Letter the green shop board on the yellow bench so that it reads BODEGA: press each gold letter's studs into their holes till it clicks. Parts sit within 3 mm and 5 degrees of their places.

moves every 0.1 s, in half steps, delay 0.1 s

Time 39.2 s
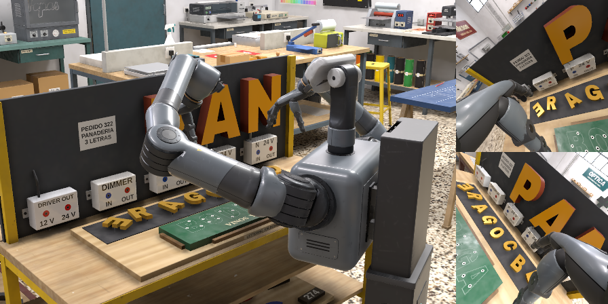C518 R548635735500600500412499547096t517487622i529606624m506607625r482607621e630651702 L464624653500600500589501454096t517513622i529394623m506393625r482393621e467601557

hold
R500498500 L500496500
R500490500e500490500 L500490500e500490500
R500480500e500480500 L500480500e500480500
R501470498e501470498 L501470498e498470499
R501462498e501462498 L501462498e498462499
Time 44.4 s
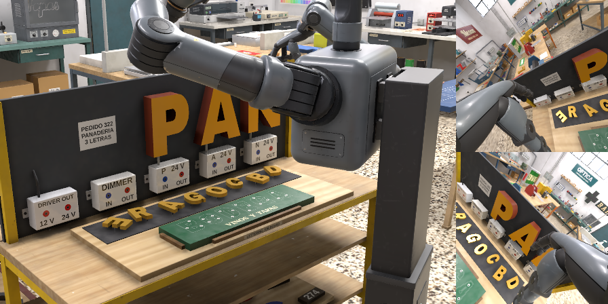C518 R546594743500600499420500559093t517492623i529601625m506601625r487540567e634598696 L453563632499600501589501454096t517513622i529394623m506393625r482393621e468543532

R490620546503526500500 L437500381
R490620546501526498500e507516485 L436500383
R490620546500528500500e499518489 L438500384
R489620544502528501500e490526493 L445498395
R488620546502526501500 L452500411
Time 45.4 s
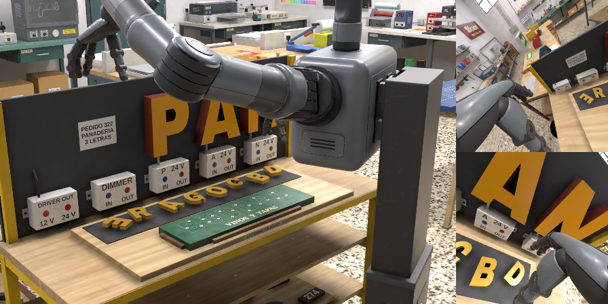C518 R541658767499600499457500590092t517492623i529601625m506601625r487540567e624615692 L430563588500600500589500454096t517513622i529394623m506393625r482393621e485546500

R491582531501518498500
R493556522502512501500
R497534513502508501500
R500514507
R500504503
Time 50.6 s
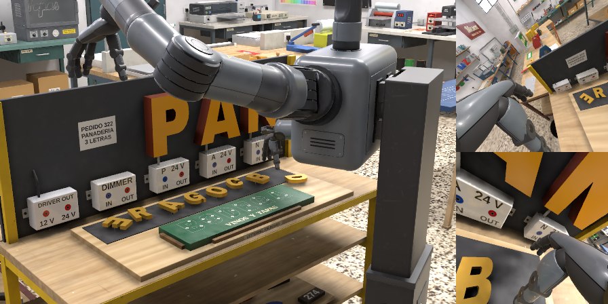C518 R539676774499600501471499596092t517492623i529601625m506601625r487541567e616621691 L430563588499600500589500454096t517513622i529394623m506393625r482393621e485546500

R500484500
hold
hold
hold
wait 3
R504500498500490500500
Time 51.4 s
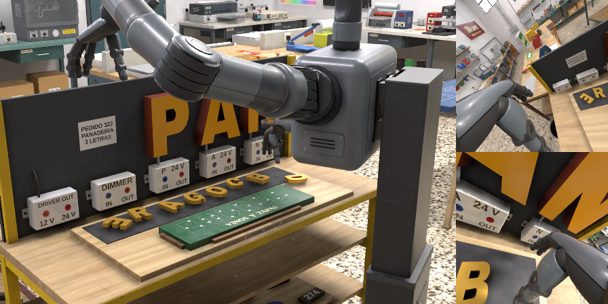C518 R539673774499600500471499596092t517492623i529601625m506601625r487541567e617620692 L430563588499600500589500454096t517513622i529394623m506393625r482393621e485546500

R510500493500480500500
R519502485500462503500
R529502479500446503500
R534502476500434503500
R538502474502428504500
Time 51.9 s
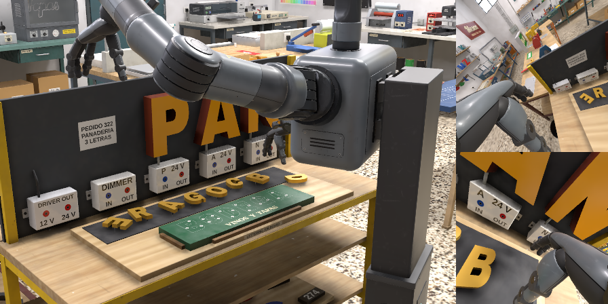C518 R544674770498600501442499581092t517492623i529601625m506601625r487541567e628611692 L430563588500600500589500454096t517513622i529394623m506393625r482393621e485546500

R537500475502428504500
R535502477502430501500
R534502476502432501500e512450517
R532502474502432501500e504490501
R532500474503430502500
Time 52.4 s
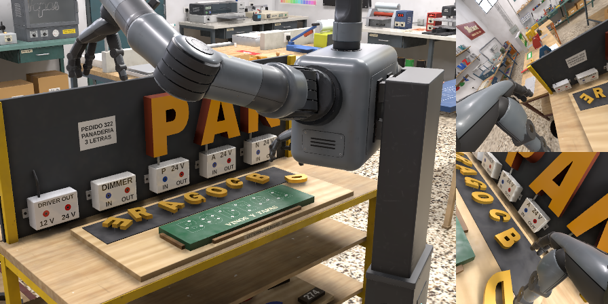C518 R553675764496600502405496530092t517492623i529601625m506601625r487541567e635596697 L430563588500600500589500454096t517513622i529394623m506393625r482393621e485546500

R531500473502428504500
R529502475500434503500
R524502478502446501500
R519500485502460501500
R513500490500474500500
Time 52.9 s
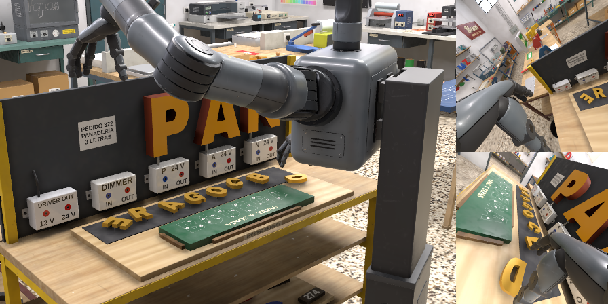C518 R560675758493600502404494473092t517492623i529601625m506601625r487541567e632600697 L430563588499600500589500454096t517513622i529394623m506393625r482393621e485546500

R506500495500486500500
hold
hold
hold
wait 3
R497510500500502497500
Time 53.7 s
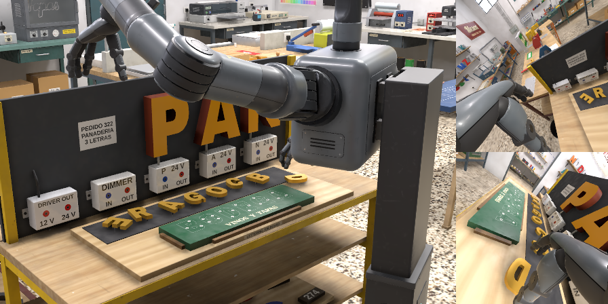C518 R562675757492600502407494465092t517492623i529601625m506601625r487541567e631600697 L430563588499600500589500454096t517513622i529394623m506393625r482393621e485546500

R495526504498504493500
R491546506496508492500
R491558506496508492500
R493552502499504494500
R497536500
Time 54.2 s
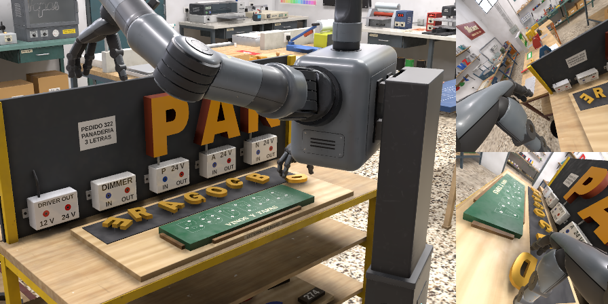C518 R560686758499600499405498470092t517492623i529601625m506601625r487541567e625606699 L430563588499600500589500454096t517513622i529394623m506393625r482393621e485546500

R500518500
R501506498
hold
hold
Rt500504500i500497500m500497500
Rt500509500i499492500m500492500
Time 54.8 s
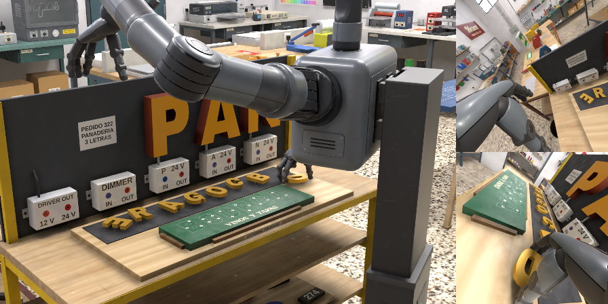C518 R560689758499600500405499470092t517492623i529601625m506601625r487541567e624607698 L430563588499600500589500454096t517513622i529394623m506393625r482393621e485546500

Rt500512500i499489500m500488500
Rt500511500i499490500m500488500
Rt500512500i499490500m500488500
Rt500505500i500499500m500499500
Rt500516500i500496500m500495499r500500498
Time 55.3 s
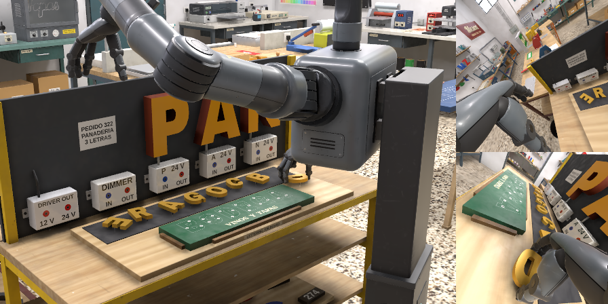C518 R560689758499600500405499470071t517502623i527589625m506590625r487541567e624607698 L430563588499600500589500454096t517513622i529394623m506393625r482393621e485546500

Rt501527499i499491501m500490499r500500497
Rt501529498i499488500m500487498
Rt502528497i499486500m500485498r500500497
Rr500500497
hold
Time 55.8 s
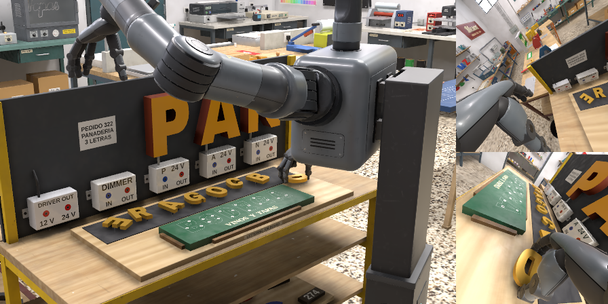C518 R560689758499600500405499470069t516505623i528590625m506591624r487541562e624607698 L430563588499600500589500454096t517513622i529394623m506393625r482393621e485546500

Rr500500497
R500496500
R500484500
R500466500t503528498r500501497e515476504
R500442497
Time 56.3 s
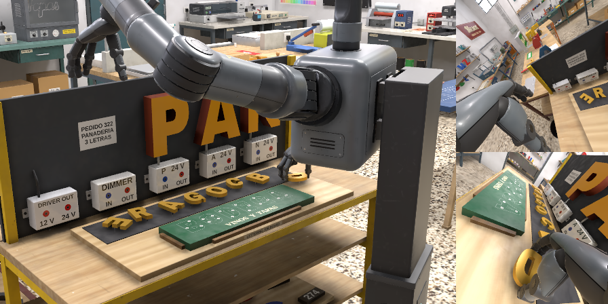C518 R560686758499600500405499470069t516505623i528590625m506591624r487541559e625605699 L430563588499600500589500454096t517513622i529394623m506393625r482393621e485546500

R495426494500496500500
R481442475498482499500
R467466457500468500500
R448484433500454500500
R434494415500440500500
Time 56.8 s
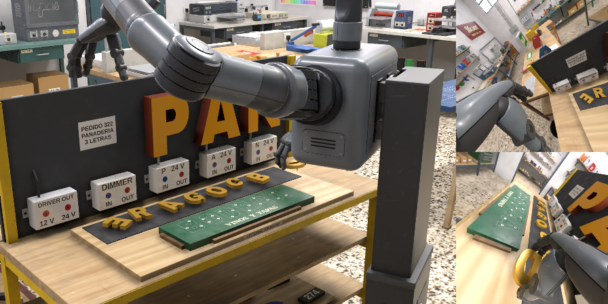C518 R553673749499600500414499450069t517504624i528590625m506591624r487542557e628599700 L430563588499600500589500454096t517513622i529394623m506393625r482393621e485546500

R424498404500432500500e459510521
R423500400497430500500e447514523
R422498398497428500500
R422498398500426500500
R422498398500428500500
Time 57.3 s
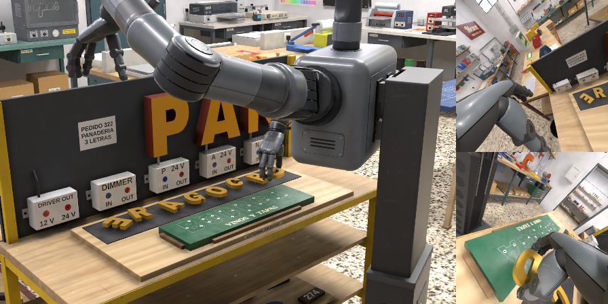C518 R533673722500600500463500407069t517504624i528590625m506591624r487542557e613604705 L430563588499600500589500454096t517513622i529394623m506393625r482393621e485546500

R421498396499428502500
R421498396499428502500
R422498398500428500500
R425498400500430500500
R427498404500434500500
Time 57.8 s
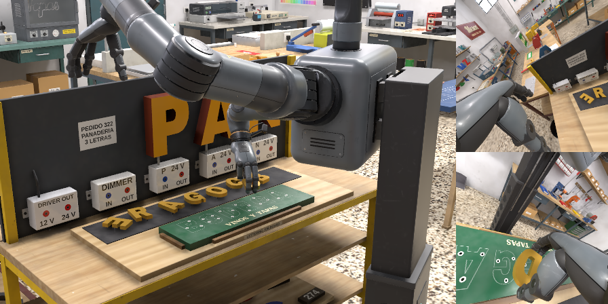C518 R512673695500600500529500404069t517504624i528590625m506591624r487542557e587612705 L430563588499600500589500454096t517513622i529394623m506393625r482393621e485546500

R437498414500440500500e399506483
R448500427500450500500e410490489
R462514448499464502500e431492488
R474528465499476502500
R488532483500488500500
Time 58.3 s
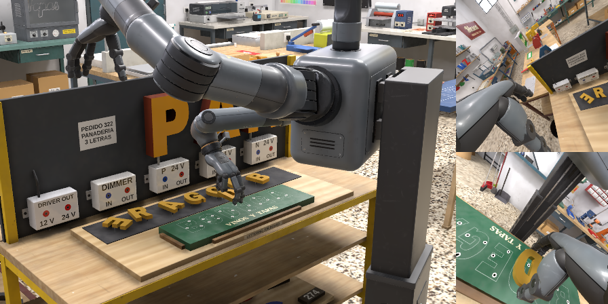C518 R499676677500600499565500424069t517504624i528590625m506591624r487542557e566613701 L429563588499600500589500454096t517513622i529394623m506393625r482393621e485546500

R496526495
R502514501
R503504500499500502500
hold
hold
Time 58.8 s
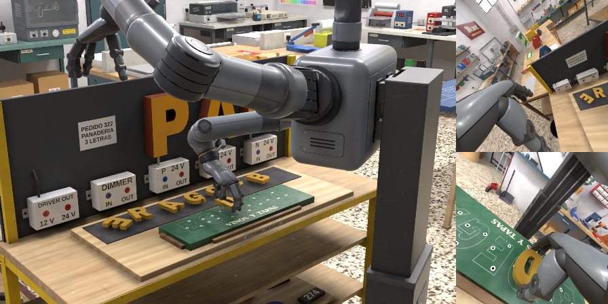C518 R499680677500600499566500425069t517504624i528590625m506591624r487542557e565614699 L430563588499600500589500454096t517513622i529394623m506393625r482393621e485546500

hold
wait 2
R498510499503500500500t504528497r500501499
R498518496
R498520496
R500518500
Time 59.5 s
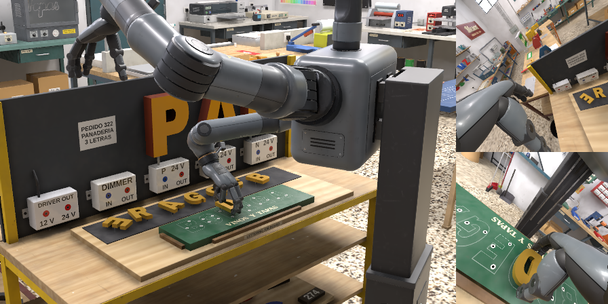C518 R498683676500600500566500425069t518505624i528590625m506591624r486543556e564615698 L430563588499600500589500454096t517513622i529394623m506393625r482393621e485546500

R500516500
R501514498
R501512498
R500512500t501528497
hold
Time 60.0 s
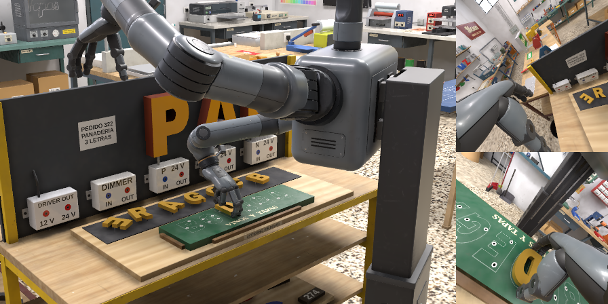C518 R498685676500600500567500425069t518504623i528590625m506590624r486543556e563615697 L430563588499600500589501454096t517513622i529394623m506393625r482393621e485546500

hold
Rt501522499i499490500m500490500
R500510500t500507500i500497500m500496500
R500508500t500499500i500501500m500501500
R500504500t500499500i500501500
R500490500t500499500i500502500m500502500
R499476502t500498500i500502500m500503500
R494470511499500502500t500494500i501505500m500506500r500499502
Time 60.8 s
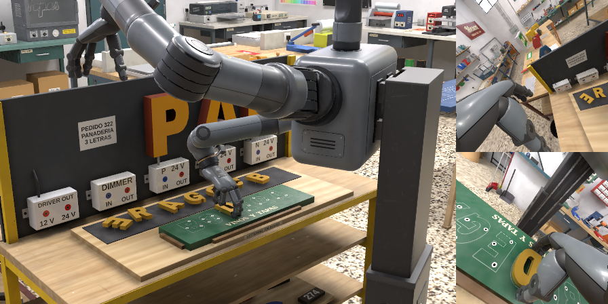C518 R498683676500600500567500425074t518501623i528592625m506593624r486543556e564615698 L430563588500600500589500454096t517513622i529394623m506393625r482393621e485546500

R486474525496500505500t500490500i501507501m500510501r500499505
R475486546494500508500t499492500i501507500m500507501r500497506
R468498561491500508500t499496500r500498506 L500500500
R472510549492500507500r500499505
R483520529495500506500t500501500r500500504
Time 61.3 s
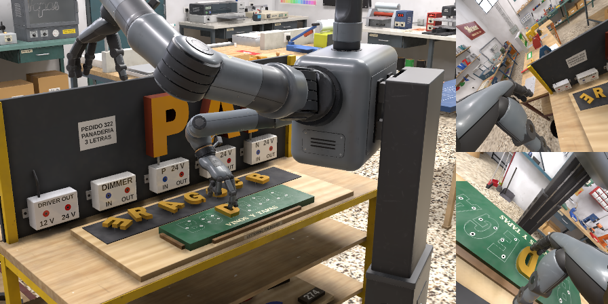C518 R492679687495600495566500425092t517491623i528598626m506602625r487540563e560611699 L430563588499600500589500454096t517513622i529394623m506393625r482393621e485546500

R493526512
R500524503
R503524500i500502498m500498500
Ri500502498m500498501
Ri500503497m500498501
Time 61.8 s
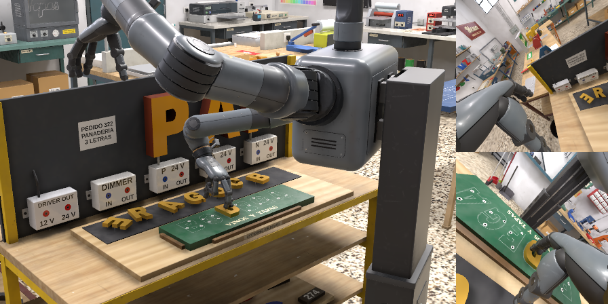C518 R491682689493599492567498425091t517493623i528599626m506602624r487540566e557611697 L430563587499600500589501454096t517513622i529394623m506393625r482393621e485546500

hold
Ri500503496
Ri500502498m500496502
Ri500501500m500496502
Ri500501501m500495502
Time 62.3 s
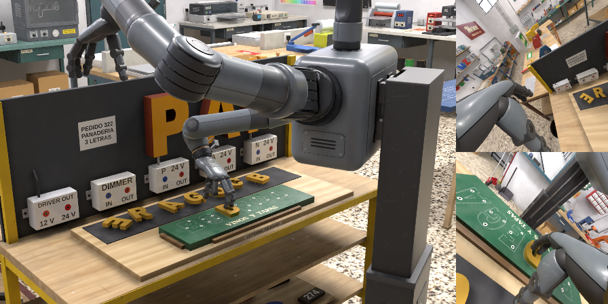C518 R491682689494599491567497425094t517493623i529603622m506603623r487540566e557612697 L430563587499600500589501454096t517513622i529394623m506393625r482393621e485546500

R502530501
R502544501i500499501m500495502
R503548500510500500500i500498501m500494503
R502546497514500498500i500497502
R503544500511502506500m500493504
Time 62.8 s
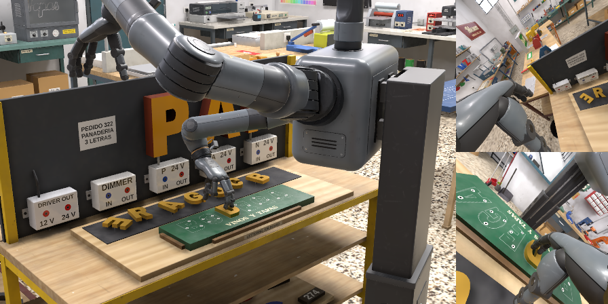C518 R491683689497599490567495426094t517493623i529603623m506603623r487540566e553611695 L430563587499600500589501454096t517513622i529394623m506393625r482393621e485546500

R506544502504502518500i500497502m500493504
R508532503504504518500m500492504
R506514499510502510500m500491504
R503492500515502507500i500497501m500492503
R500472500515502504500
